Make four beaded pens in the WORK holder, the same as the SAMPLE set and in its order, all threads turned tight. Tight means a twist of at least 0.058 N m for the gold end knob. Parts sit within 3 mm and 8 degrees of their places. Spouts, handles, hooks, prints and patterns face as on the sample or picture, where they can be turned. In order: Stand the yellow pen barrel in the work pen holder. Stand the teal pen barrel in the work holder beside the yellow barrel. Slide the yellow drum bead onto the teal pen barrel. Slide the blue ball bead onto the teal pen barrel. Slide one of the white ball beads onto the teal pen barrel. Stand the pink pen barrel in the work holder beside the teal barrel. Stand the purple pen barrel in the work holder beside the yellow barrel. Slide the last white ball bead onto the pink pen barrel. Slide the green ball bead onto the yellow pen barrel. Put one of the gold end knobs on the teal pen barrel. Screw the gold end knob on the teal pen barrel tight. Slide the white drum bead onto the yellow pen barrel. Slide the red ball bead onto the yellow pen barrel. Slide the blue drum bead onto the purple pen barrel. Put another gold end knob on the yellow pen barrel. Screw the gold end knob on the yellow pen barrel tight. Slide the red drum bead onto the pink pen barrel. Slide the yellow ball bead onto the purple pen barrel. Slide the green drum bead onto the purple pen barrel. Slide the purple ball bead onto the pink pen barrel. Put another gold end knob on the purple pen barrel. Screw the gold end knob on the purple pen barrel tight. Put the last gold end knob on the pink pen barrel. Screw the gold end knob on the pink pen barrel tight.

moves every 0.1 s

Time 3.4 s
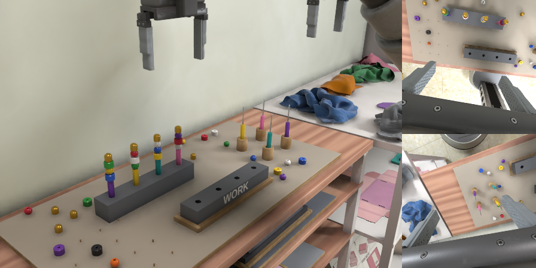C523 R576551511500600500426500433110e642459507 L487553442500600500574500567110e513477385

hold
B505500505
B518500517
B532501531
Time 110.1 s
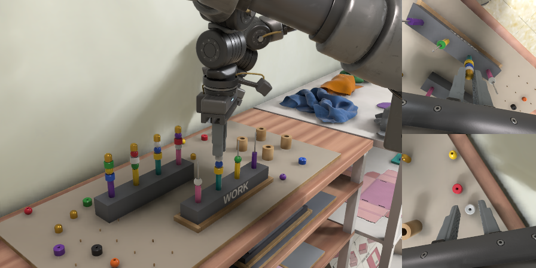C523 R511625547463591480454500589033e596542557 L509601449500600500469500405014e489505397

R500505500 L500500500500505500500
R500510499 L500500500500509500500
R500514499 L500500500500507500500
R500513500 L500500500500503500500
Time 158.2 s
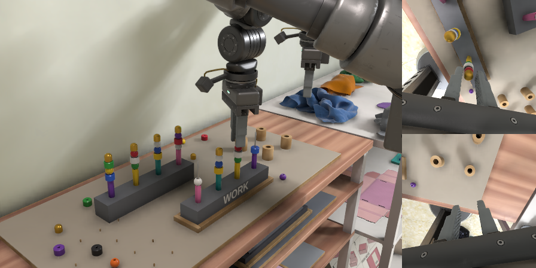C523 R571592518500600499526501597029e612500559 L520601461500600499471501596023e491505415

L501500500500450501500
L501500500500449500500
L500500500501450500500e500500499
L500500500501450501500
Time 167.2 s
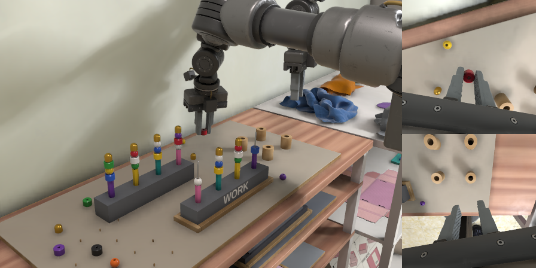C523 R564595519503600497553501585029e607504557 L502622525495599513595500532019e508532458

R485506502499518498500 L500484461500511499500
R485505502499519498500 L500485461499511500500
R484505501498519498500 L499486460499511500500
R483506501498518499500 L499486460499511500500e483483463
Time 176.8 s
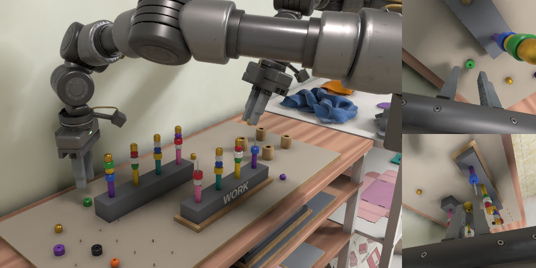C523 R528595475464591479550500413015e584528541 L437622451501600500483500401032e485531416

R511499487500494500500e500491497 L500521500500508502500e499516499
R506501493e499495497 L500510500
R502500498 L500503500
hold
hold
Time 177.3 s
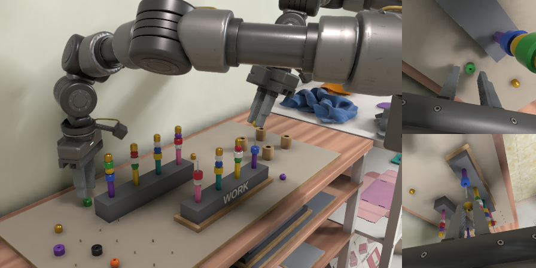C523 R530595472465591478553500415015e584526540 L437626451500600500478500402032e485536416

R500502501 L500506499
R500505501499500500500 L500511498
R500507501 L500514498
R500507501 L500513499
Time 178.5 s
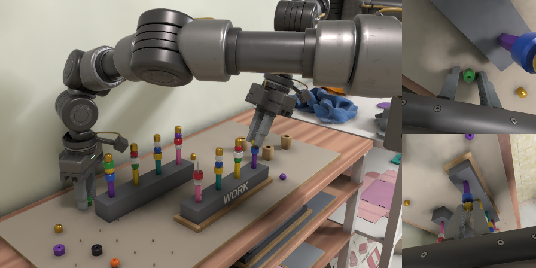C523 R530607473465591477553499415015e584536541 L437633451500600500478500402032e485541417

hold
hold
R501500500500500500511 L500500500500500500482
hold
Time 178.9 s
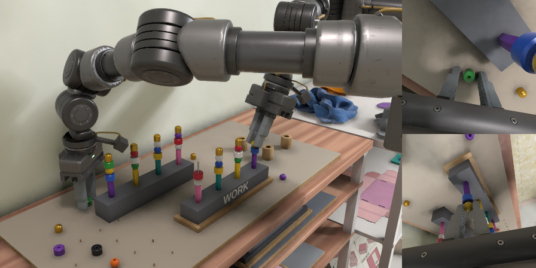C523 R530608473465591477553500415015e584536541 L437633451500600500479500402032e485541417

hold
R500499500
R500498500 L501498500
R500489500 L501490500500499500494
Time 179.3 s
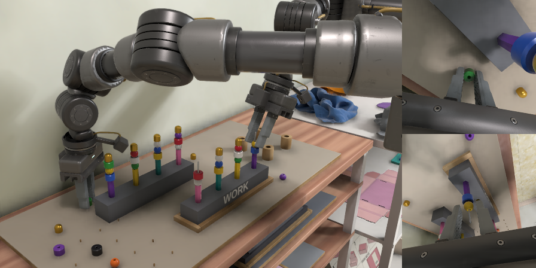C523 R530608473465591477553500415026e584536541 L437632451500600500478500402019e485540416

R501479501501499499500 L500479500500498500500
R501469508503497496500 L501467500501496500500
R500464518505495494503 L502458500500495499500
R499467532505494493500e512458506 L504452501500494499500
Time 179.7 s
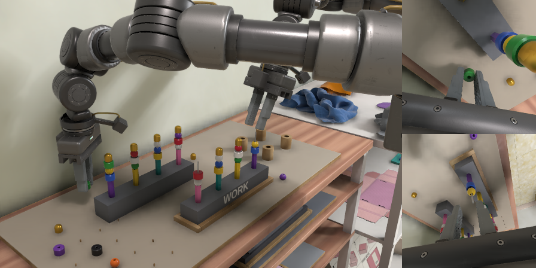C523 R530596476470593479557500418026e585526541 L437620451500600501484501401019e484532414

R498476545505494493500e515460508 L508451503500493500500
R497484553506495493500e514471508 L516452505499493500500
R496490556506495493500e511481507 L525455507499493500500e505464486
R496496555506494493500e509482503 L534465509500493499500e507463483
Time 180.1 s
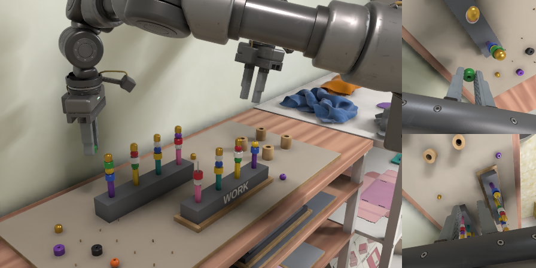C523 R529588498482597485563499423029e591512544 L444599453499600500494500400019e486518409

R496500556507494493500e506481497 L542473510500493499500e506470484
R496502556507494493500e502487494 L547481511500493499500e506476486
R496504555507494494500e498494493 L549487513500493499500e505482490
R496507551507495495500 L550492514500493499500e505485495
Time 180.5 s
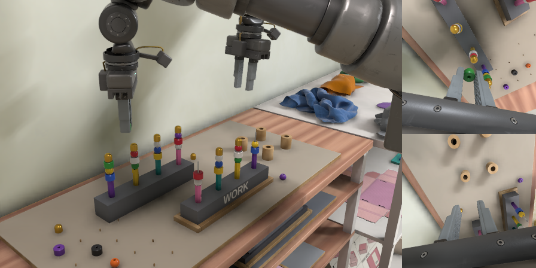C523 R528588522493599492570499429029e592507543 L463590457500600500505500400019e488507402

R497508544506496495500 L550495514500493499500e506485499
R498508532505497496500 L551497514500493499500e505489503
R498508521504497498500 L552498514500492499500
R499505510 L552499514500493499500
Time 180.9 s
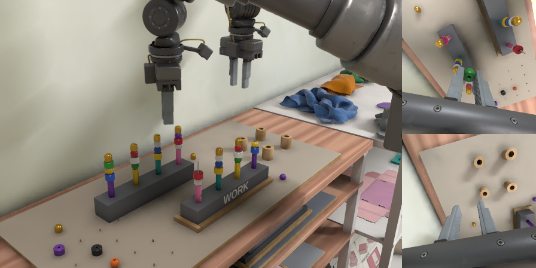C523 R528592536500600499574500433029e589508540 L485588462499600500516500401019e490502403

R500502503501500500500 L552501515500493499500
L552502515500493499500
L552502515500493499500e505496523
L552503515500493499500e507495527
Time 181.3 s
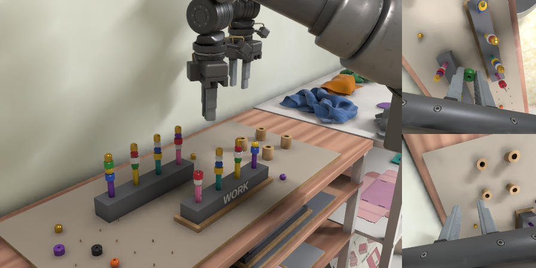C523 R528592537500600500574500433029e589509540 L507589467500600500526500403019e492501410

L551504515500493499500e508496530
L547505513500493499500
L540505511500494499500
L529508508500496499500
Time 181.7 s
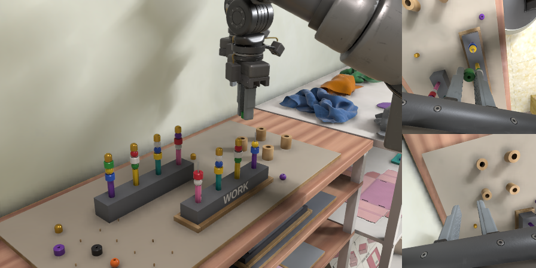C523 R528592537500600500574500433029e589509540 L524590471500600500535500406019e496500423

L517509505500497500500
L508506502
hold
hold
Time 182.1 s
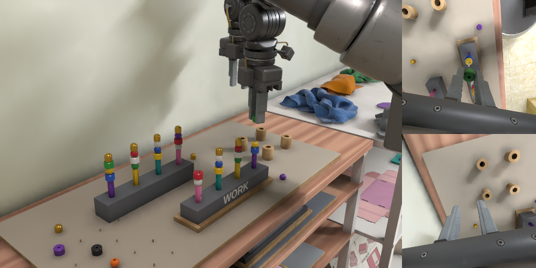C523 R528592537500600500574500433029e589509540 L531593473500600500538500407019e497501427

hold
L499508500
L499516501
L500515501
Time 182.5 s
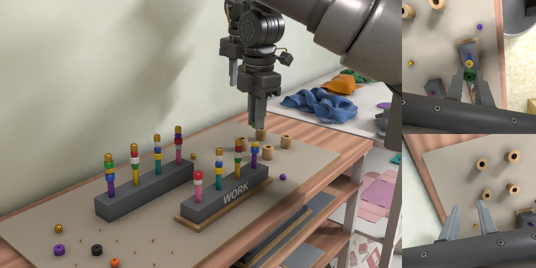C523 R528592537500600500574500433029e589509540 L531597473500600500538500407019e496504428

L500509500
L500506500
L500507500
L500508500
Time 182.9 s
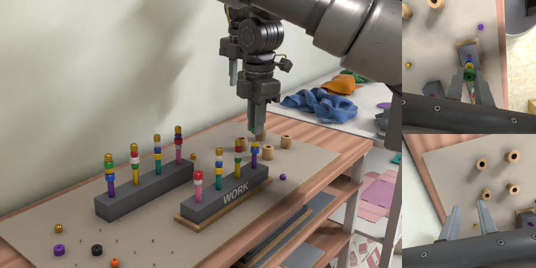C523 R528592537500600500574500433029e589509540 L531600473500600500538500407019e496506429

L500509500
L500510500
L500510500
L501507500
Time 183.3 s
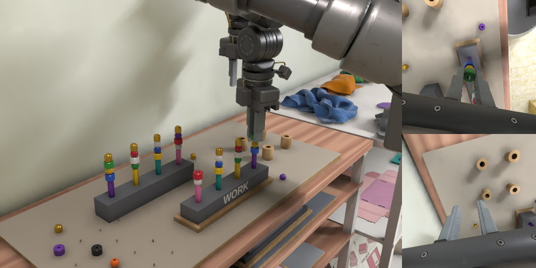C523 R528592537500600500574500433029e589509540 L531605473500600500538500407019e495510431

L501503500500500500510
L500501500
hold
hold
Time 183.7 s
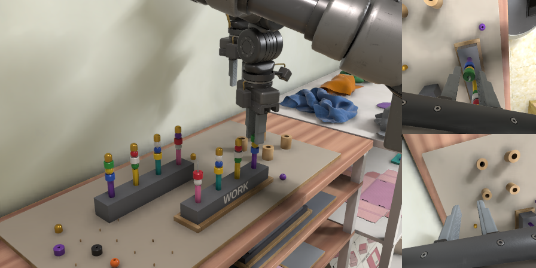C523 R528592537500600500574500433029e589509540 L531605473500600500538500407029e495510431

L500498500
L501491500500499500500e503490498
L505485501500496500500
L516486503500493500500
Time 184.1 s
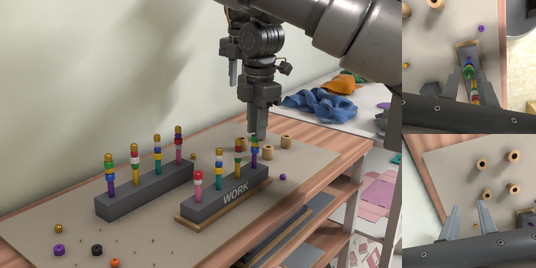C523 R528592537500600500574500433029e589509540 L532601473500600500542500409029e496507431

L528492507500490500500
L533507508500488500500
L533522508500486500500
L525535506500486500500
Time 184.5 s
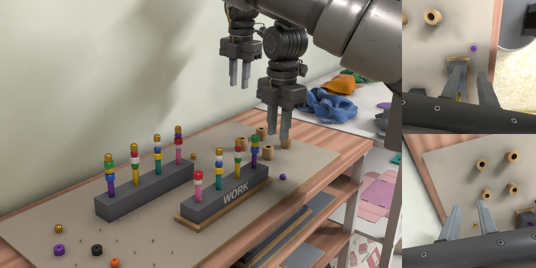C523 R528592537500600500574500433029e589509540 L546606476500600500558500418029e501509442

L516540504500486500500
L510539502500487500500e502532519
L506535501500489500500e502527514
L503526501501492500500
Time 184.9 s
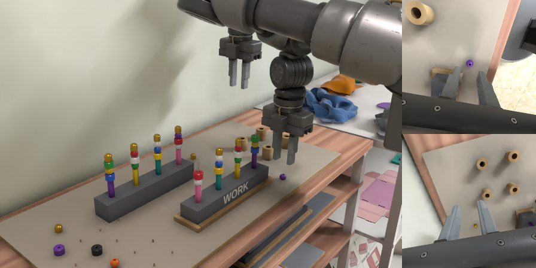C523 R528592537500600500574500433029e589508540 L550622477500600500571500430029e503522451

L501518501501495500500
L500509500500497500500
hold
hold
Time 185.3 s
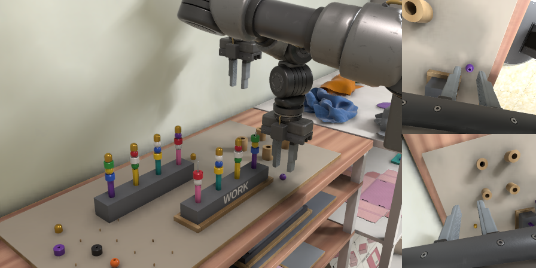C523 R528592537500600500574500433029e589508540 L550626477500600500574500433029e503527452

L501505499
L501511499
L501514499
L500513500
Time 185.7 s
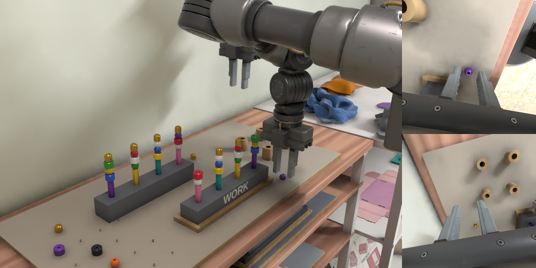C523 R528592537500600500574500433029e589509540 L550630477500600500574500433029e503530452

L500510500
L500506500
L500503500
hold
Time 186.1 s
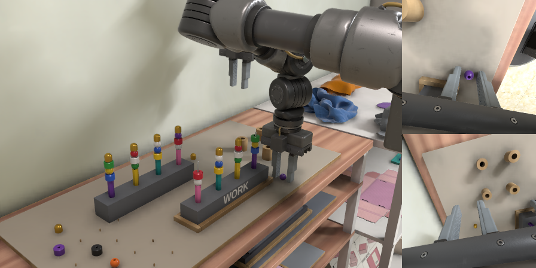C523 R528592537500600500574500433029e589508540 L550633477500600500574500433029e503533453

hold
L500499500500501500481
hold
hold
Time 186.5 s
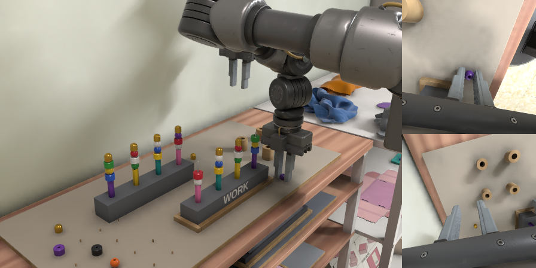C523 R528592537500600500574500433029e589508540 L550632477500600500573500432016e503533453

hold
R499501499 L500499500
R494506493498500501500 L500490500500499500494
R487513486496500503500 L500479499
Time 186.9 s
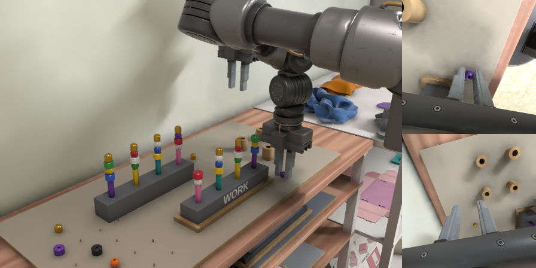C523 R526594535499600498574500433029e588510539 L550629477500600500574500433016e503532453

R478520478494500505500 L498467498
R473525473492500507500 L497458497500499500500e499462488
R468529468491500508500 L493452494e498456481
R466531466491500509500 L489450491500499500500e496456473
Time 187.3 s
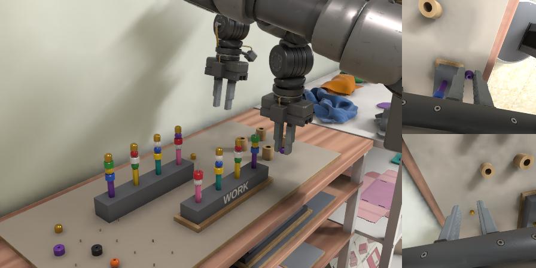C523 R513605524488598486574499433029e584520537 L548611475500600501574501433016e502517447

R466533465490500509500 L484452486500499499500e493460464
R466533465490500509500 L479456481500498499500
R469531469491500508500 L472462477
R473528474492500507500 L467469473499499500500
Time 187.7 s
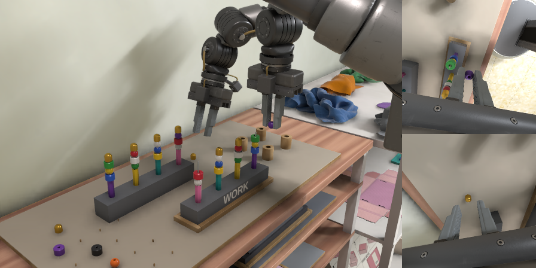C523 R499619510477594473574499433029e578535530 L537593467501600501576500435016e498502429

R480522481494501506500 L463477470499499500500
R488516488496501505500 L461485468
R494508495 L459493466499498501500e493495446
R498503499499500501500 L459499466e497494449
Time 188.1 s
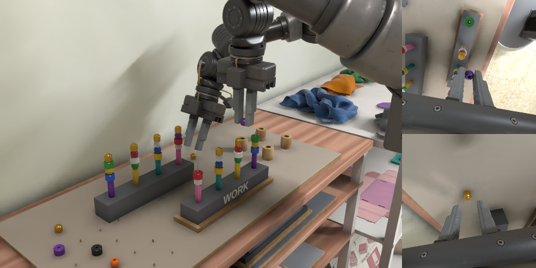C523 R495625506472591469574500432029e576544527 L520588454500600500577500437016e492499405

L460503467500499500500e496504451
L460508467500499500500e494513454
R500500500 L463512470
L469513475500499501500
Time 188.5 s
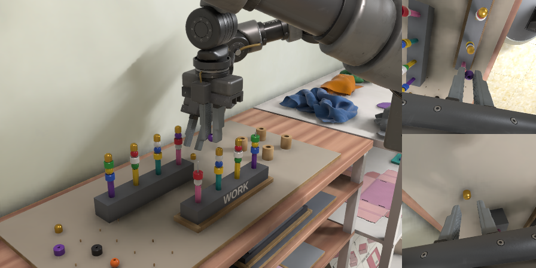C523 R495625506472591469574500432029e576544526 L503591441501600501578500437016e489503385

L478512482500499501500
L486510488
L493506495
hold
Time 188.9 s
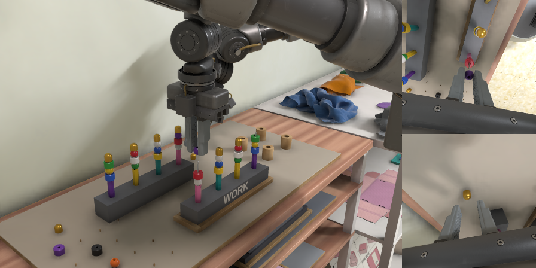C523 R495625506472591469574500432029e576544526 L497595436500600501578500438016e488508379

hold
hold
L501500500500499500500
hold
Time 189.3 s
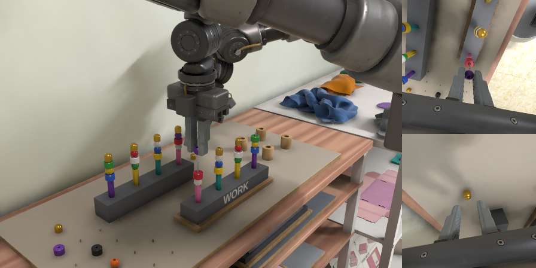C523 R495625506472591469574500432029e576544526 L497595436500600500579500439016e488508379

R500503500 L500502500
R500508500 L501506500499500500500
R500512500 L502508500
R500513500500499500500 L501508500
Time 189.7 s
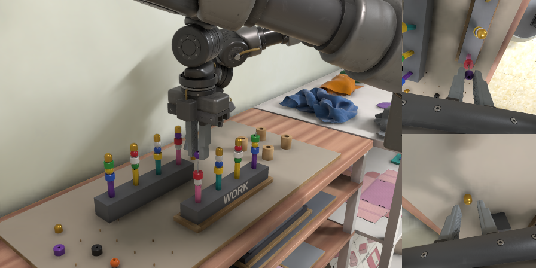C523 R495629506472591469574500433029e576546525 L498598436500600500579500439016e488509380

R500512500 L500507500
R500508500 L500506500
R501504499 L500507500
L501508500
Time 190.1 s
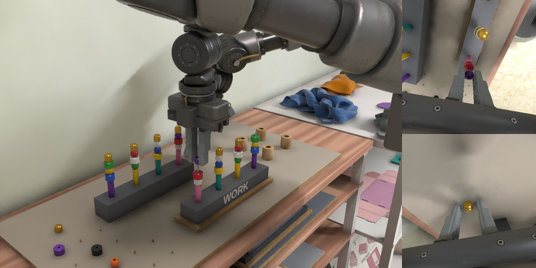C523 R495632506472591469574500433029e575549524 L498601436500600500579499439016e487511380

R500500500 L501509500
L500510500
L500509500
L500505500
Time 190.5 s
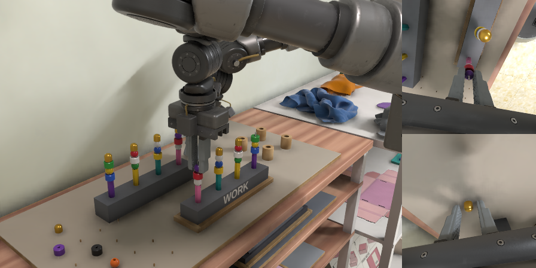C523 R494632506472591469574500433029e575549524 L498605436500600500579499439016e486513381

L500502500
hold
hold
R500500500500500500481 L500500500500500500510
hold
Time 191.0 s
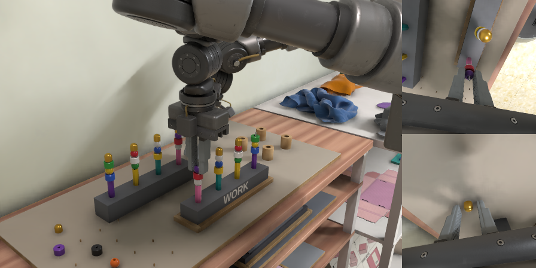C523 R495632506472591469574500433025e575549524 L498605436500600500579500439016e486514381

hold
hold
R501496500 L500495500500499500503e502493499
R501488500500498500495 L499485499500498500500
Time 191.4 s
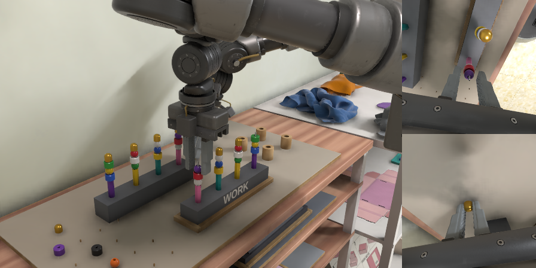C523 R495631506472591469574500433014e575548524 L497604436500600500579500439029e486513381

R504480497500494500500 L492481493500496500500
R509474492500490500500 L479485484500493500500
R515472487500488500500 L466495477500490500500
R519472483500487500500 L458505476500489500500
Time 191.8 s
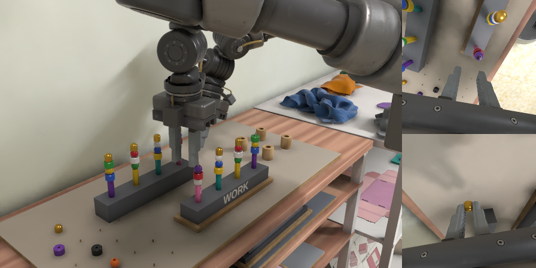C523 R498621503476591465582500443014e577540528 L489599431500600500585500447029e488512373

R522474481500486500500e507473515 L455512478500489500500
R525475480500485500500 L453516482500489501500
R527476479500485499500 L452518485500488501500e497510502
R527477477499485499500 L452520489499488501500
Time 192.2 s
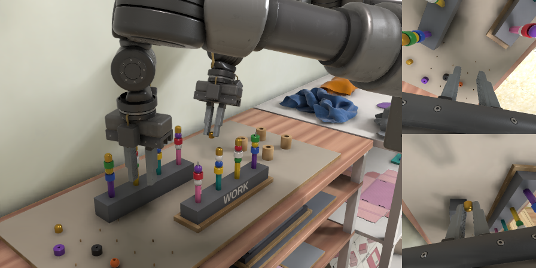C523 R508610494483591462592501462014e580530534 L469605423501600500593499462029e488517369

R527478477499486499500 L451521493499488501500
R527479477500485500500 L451522496500489501500
R527481477500485500500 L451522499500489501500
R528481476500485499500 L451523503500488501500
